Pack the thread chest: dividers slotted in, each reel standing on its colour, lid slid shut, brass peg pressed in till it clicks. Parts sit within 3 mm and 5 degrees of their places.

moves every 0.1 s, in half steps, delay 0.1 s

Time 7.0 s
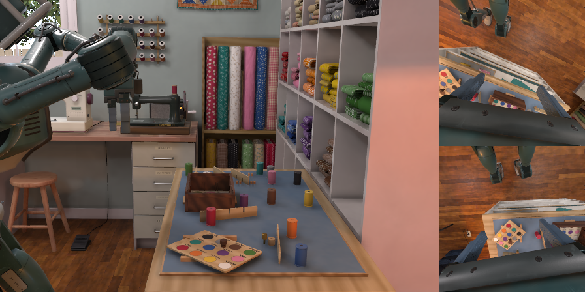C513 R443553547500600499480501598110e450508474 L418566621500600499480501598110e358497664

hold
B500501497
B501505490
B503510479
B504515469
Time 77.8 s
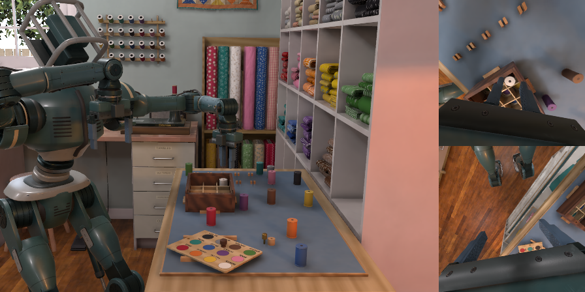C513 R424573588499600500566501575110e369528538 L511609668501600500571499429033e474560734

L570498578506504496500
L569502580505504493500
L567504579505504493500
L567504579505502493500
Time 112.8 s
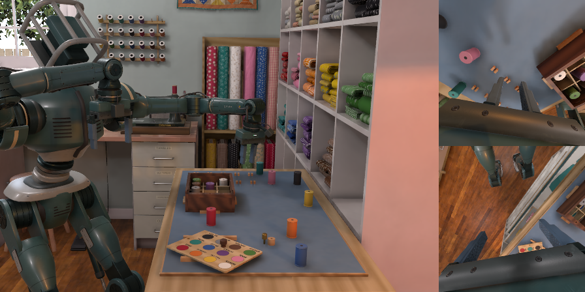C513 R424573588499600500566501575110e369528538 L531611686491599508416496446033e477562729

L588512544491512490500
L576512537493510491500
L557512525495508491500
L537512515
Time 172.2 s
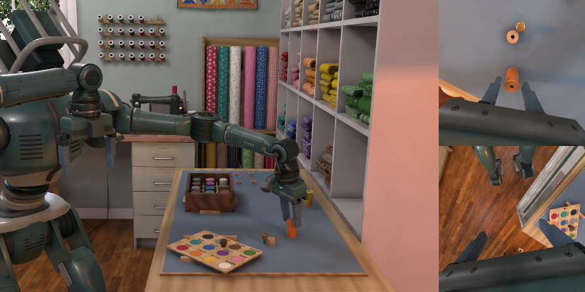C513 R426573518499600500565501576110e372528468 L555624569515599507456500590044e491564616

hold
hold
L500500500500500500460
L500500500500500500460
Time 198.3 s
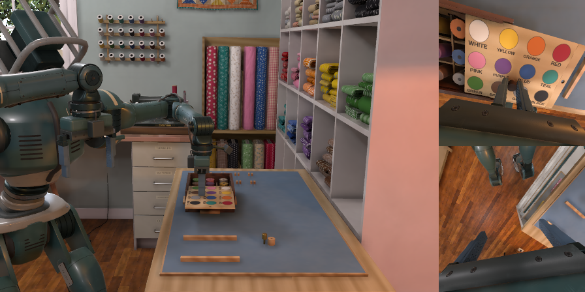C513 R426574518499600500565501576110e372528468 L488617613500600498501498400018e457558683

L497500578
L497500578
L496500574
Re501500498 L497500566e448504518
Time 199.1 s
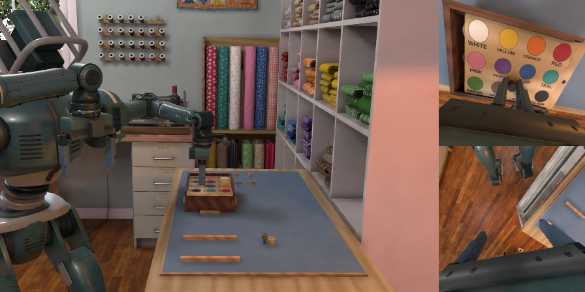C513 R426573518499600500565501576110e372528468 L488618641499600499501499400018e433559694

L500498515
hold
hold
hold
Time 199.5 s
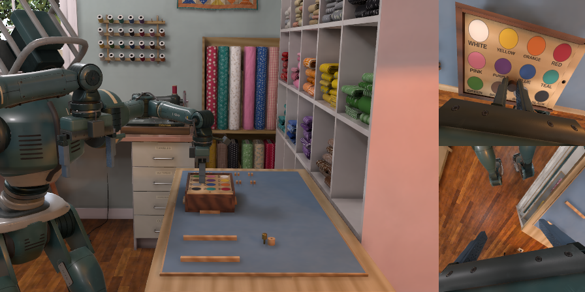C513 R426574518499600500565501576110e372528468 L488618644499600499501499400018e431559694

L500500500500500500516
hold
hold
hold
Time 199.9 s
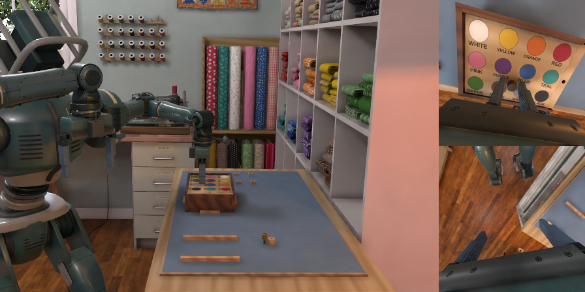C513 R426573518499600500565501576110e372528468 L488618644499600499501499400032e431559694

hold
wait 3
L500486500
L500470500
L498456499
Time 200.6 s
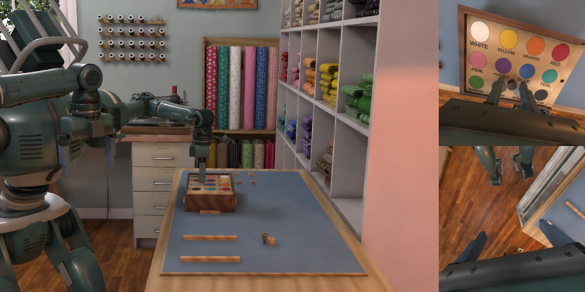C513 R426573518499600500565501576110e372528468 L488616644499600499501499400034e431558694

L502450494e507508499
L517462468
L534480438500502500500
L545496415
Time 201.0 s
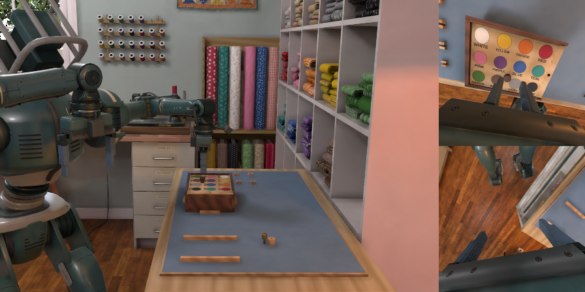C513 R426573518499600500565501576110e372528468 L490607640500600499500499400034e434559693

L550504408500502500500
L551508406500502500500
L551508406
L550508408500502500500
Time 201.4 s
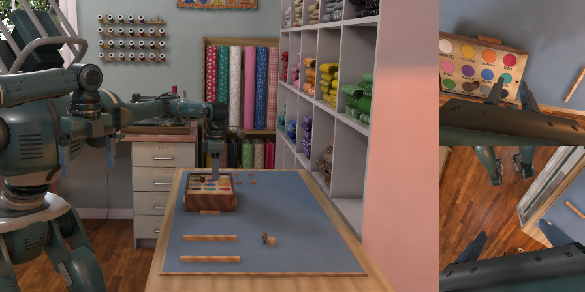C513 R426574518499600500565501576110e372528468 L500608621499600500499500400034e455557684

L551510406
L551512406499504497500
L551512406
L550512408
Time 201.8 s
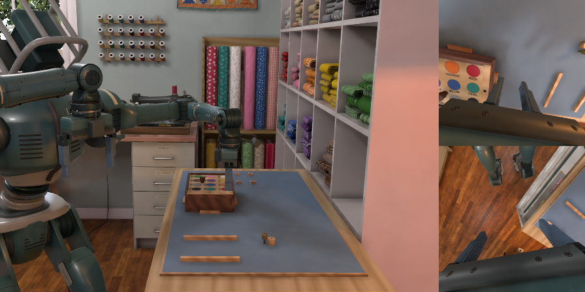C513 R426573518499600500565501576110e372528468 L511610600499600500497500400034e472558669

L549514410500502500500e556500415
L549514410e551498411
L552514409501504498500e542500405
L550516408
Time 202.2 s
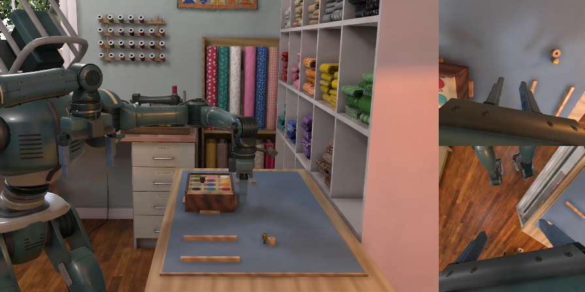C513 R426574518499600500565501576110e372528468 L521613581499600500496500400034e484558650

L549516410
L544518418498502499500
L538516431
L529516449501502498500
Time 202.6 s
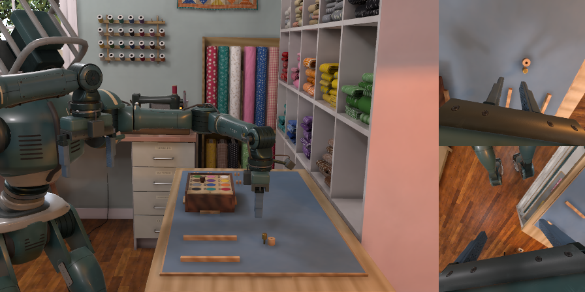C513 R426573518499600500565501576110e372528468 L530616562499600500494500400034e491560629

L520514467
L510508485
hold
hold
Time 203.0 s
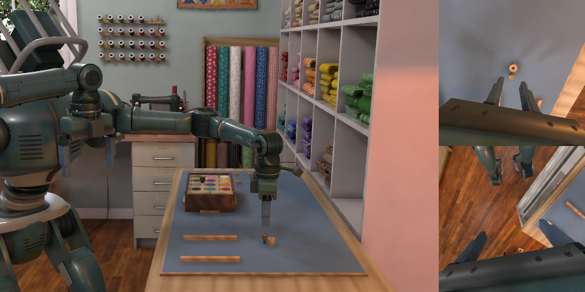C513 R426573518499600500565501576110e372528468 L534619556500600501493501400034e491561618

hold
L498504499498500499494
L498512499
L499526502
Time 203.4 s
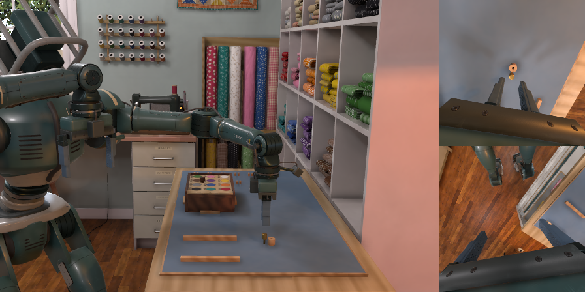C513 R426573518499600500565501576110e372528468 L534619556500600500493500400028e491561619

L500536500
L500538500
L500534500
L500526500
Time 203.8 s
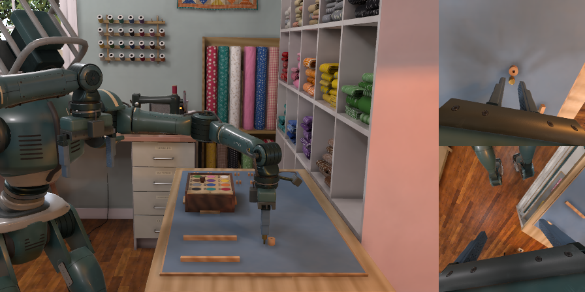C513 R426574518499600500565501576110e372528468 L534626556500600500493500400028e491564619

L500520500
hold
hold
L500500500
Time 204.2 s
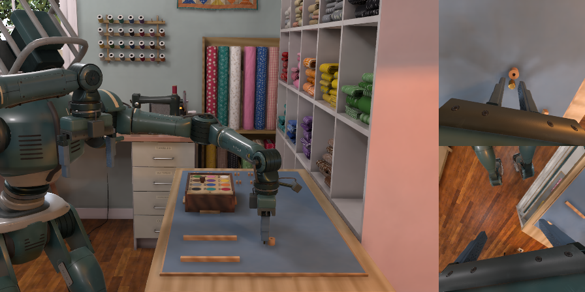C513 R426573518499600500565501576110e372528468 L533630556500600500493500400028e491566618

hold
L500500500500500500472
hold
hold
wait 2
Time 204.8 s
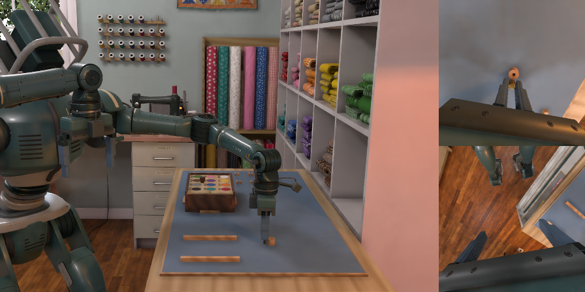C513 R426573518499600500565501576110e372528468 L533630556500600500493500400013e491566618

hold
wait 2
L500478500
L499456504
L489440517
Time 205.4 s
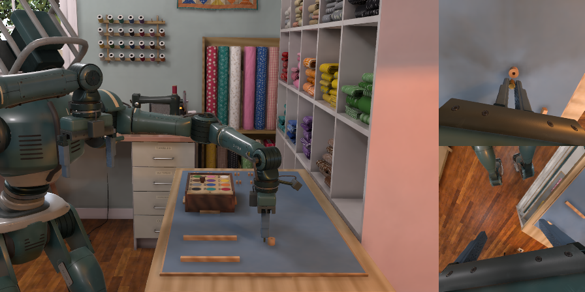C513 R426574518499600500565501576110e372528468 L534627556500600499493499400013e491565618

L476438538499498502500
L463446560
L452456576500498500500
L444468585502496501500
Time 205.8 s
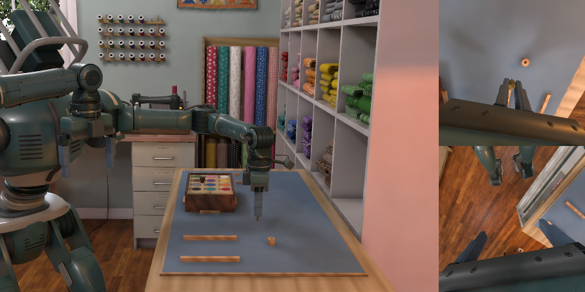C513 R426574518499600500565501576110e372528468 L528615566500600499494499400013e490560629

L443476587
L443482589499498502500
L443486589499498502500
L442490591501496503500
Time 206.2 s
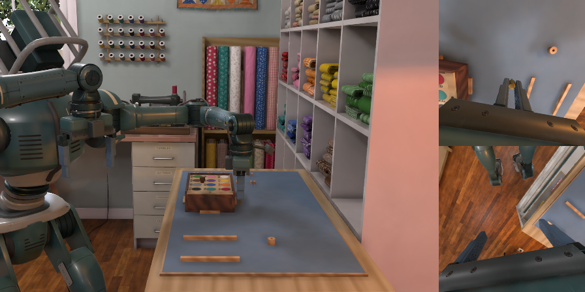C513 R426574518499600500565501576110e372528468 L516610585501600499496499400013e484558651

L442492591
L442494591502498501500
L443498589500498500500
L448502581500496500500
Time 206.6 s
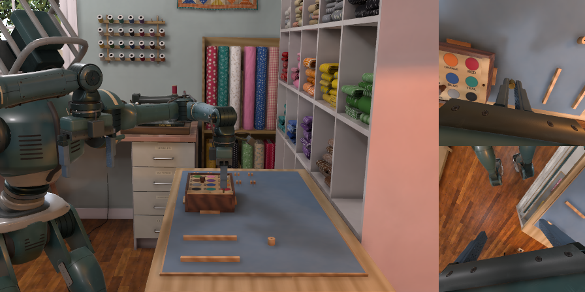C513 R426574518499600500565501576110e372528468 L504608604501600500498500400013e472558670

L455504568e437500555
L467508551501498503500e452504539
L480510535e469504524
L491506518
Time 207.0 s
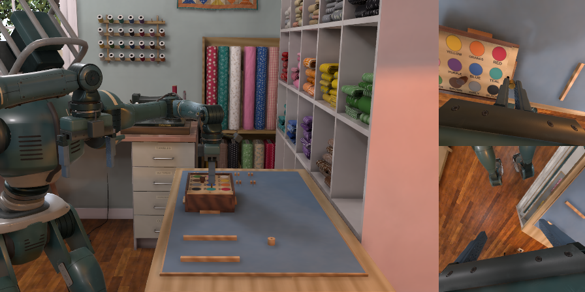C513 R426573518499600500565501576110e372528468 L496609617500600499500499400013e458558682

hold
hold
hold
L500510500
L500518500
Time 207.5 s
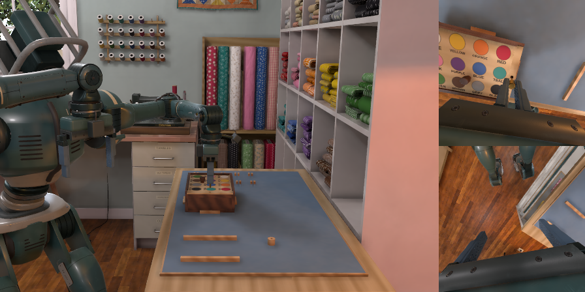C513 R426573518499600500565501576110e372528468 L495610619500600500500500400013e456558684

L500518500
L500514500
L500512500
L500510500
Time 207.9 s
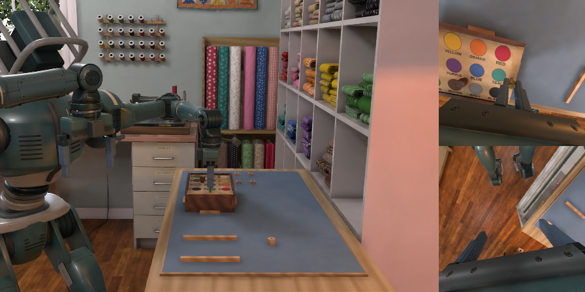C513 R426573518499600500565501576110e372528468 L495613619500600500500500400013e456558684

L500510500
L500512500
L500514500
L500516500
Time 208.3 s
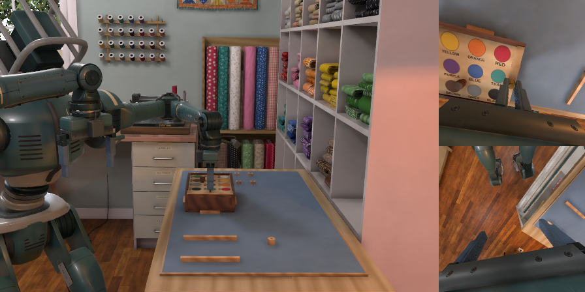C513 R426573518499600500565501576110e372528468 L495615619500600499500499400013e456557684

L500514500
hold
hold
L500510500500500500515
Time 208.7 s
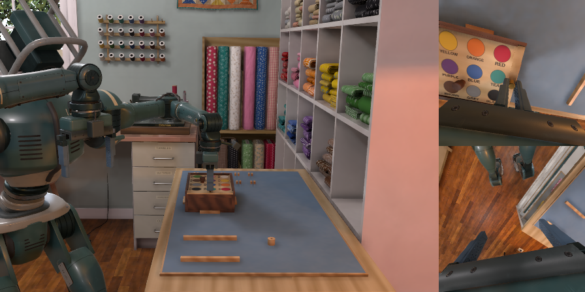C513 R426573518499600500565501576110e372528468 L495616619500600500501500400013e456557684

hold
hold
hold
L500498500
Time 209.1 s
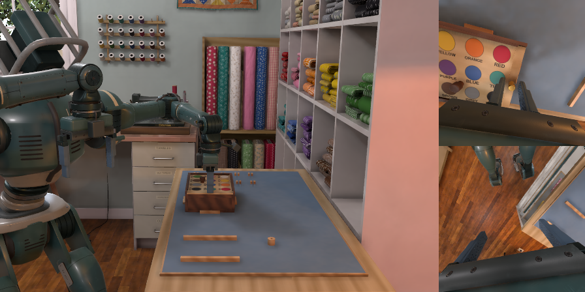C513 R426574518499600500565501576110e372528468 L495617619500600500501500400028e456558684

hold
hold
L500490500
L500480500
L500474500
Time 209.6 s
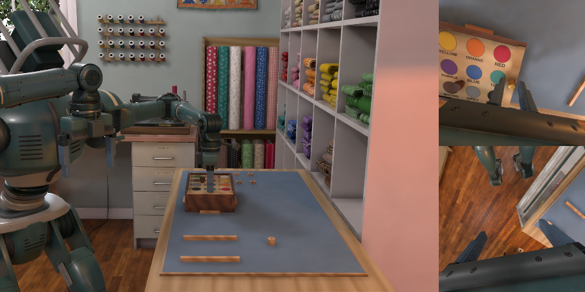C513 R426573518499600500565501576110e372528468 L495616619500600500501500400028e456557684

L500476500
L500486500
hold
L500500500
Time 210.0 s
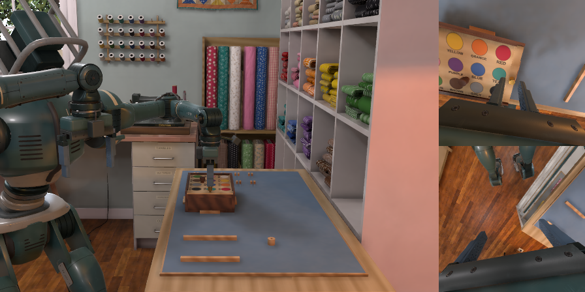C513 R426573518499600500565501576110e372528468 L495612619500600500500500400028e456557684

hold
L500500500500500500472
hold
hold
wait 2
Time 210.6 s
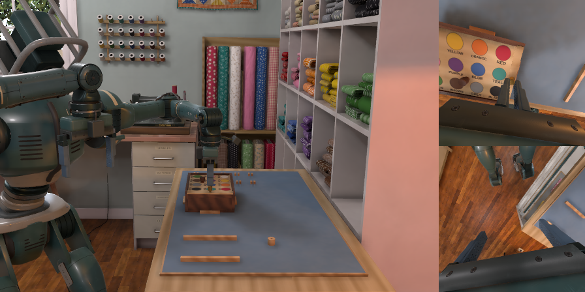C513 R426573518499600500565501576110e372528468 L495612619500600500500500400006e456557684

hold
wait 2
L500504500
L500508500
L500512500
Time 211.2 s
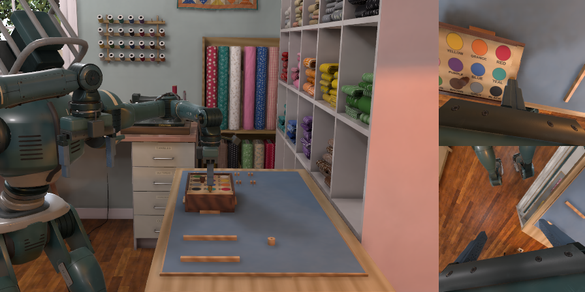C513 R426573518499600500565501576110e372528468 L495612619500600500500500400000e456557684

L500514500
L500520500
L500528500501500503500
L500532500
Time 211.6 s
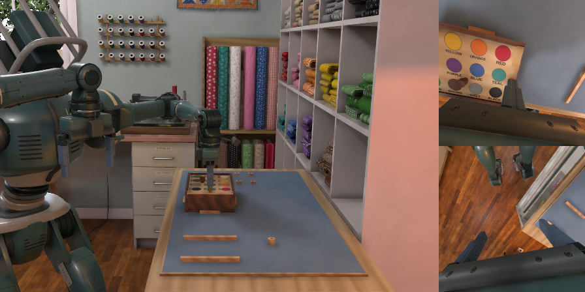C513 R426573518499600500565501576110e372528468 L495613619501600500501500400000e456557684

L500536500
L500538500
L500536500
hold
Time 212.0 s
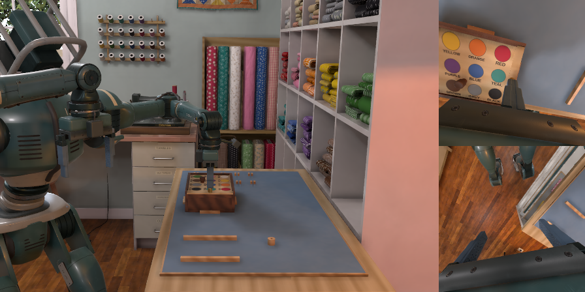C513 R426573518500600500565501576110e372528468 L495614619501600500501500400000e456557683

hold
L500510500499500502540
L500482500499500502540
L500440500500500500540
L498408499501500498540
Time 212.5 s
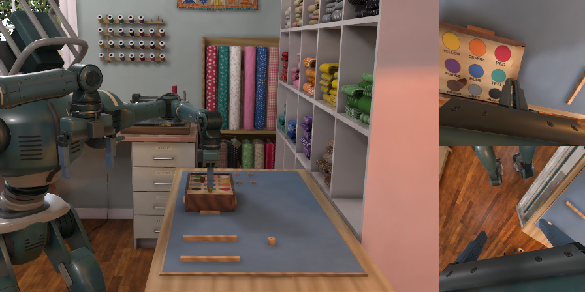C513 R427574518499600500565501576110e372528468 L495613619500600500501500400009e456557683

L498414499501500498540e510504496
L500438500500500500533e513504494
L502466501e509502495
L500488500
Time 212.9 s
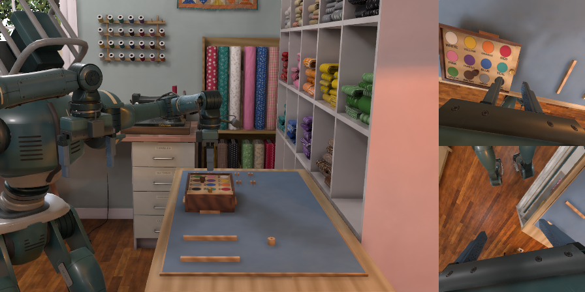C513 R426573518499600500565501576110e372528468 L495597619501600501501501400045e457558682

hold
hold
hold
hold
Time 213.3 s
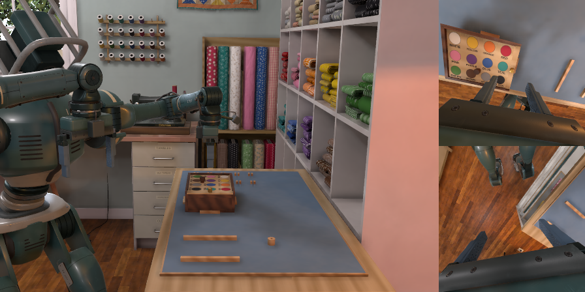C513 R426573518499600500565501576110e372528468 L495595619501600501501501400060e458558682

hold
hold
hold
hold
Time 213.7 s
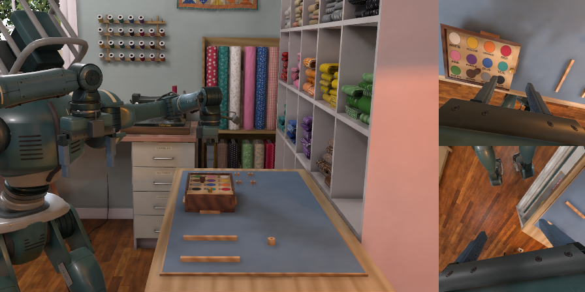C513 R426573518499600500565501576110e372528468 L495595619501600501501501400060e458558682

hold
hold
hold
hold
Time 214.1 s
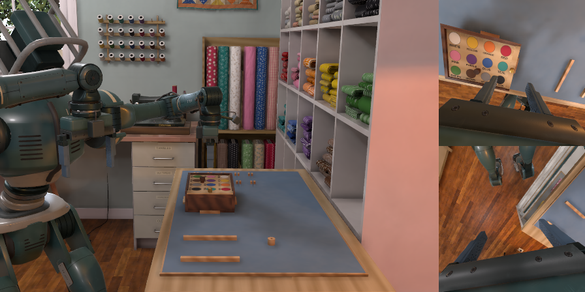C513 R426573518499600500565501576110e372528468 L495595619501600501501501400060e458558682

done
